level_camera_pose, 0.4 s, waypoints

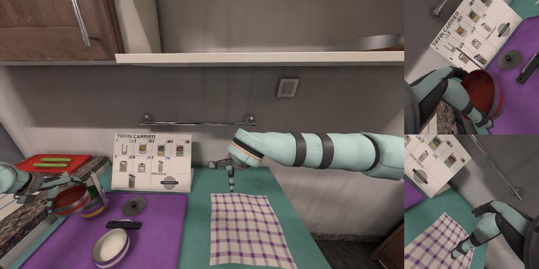R 92 331 352, 0 100 0, 4 0 100, 81, tips 13 -10 103, 18 89 104, 3 90 105. L -480 413 339, 1 100 -1, -20 0 -98, 81, tips 12 15 101, 18 -94 100, 4 -93 104. Base. Camera 576, 0 43 90, 100 0 0
R523583338500600500504500600081t500500500i500500500m500500500 L380603335501600499480500402081t500500500i500500500m500500500 B500500500

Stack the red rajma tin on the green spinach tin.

L379603336500600500480500402081t499483504i499513504m501514502
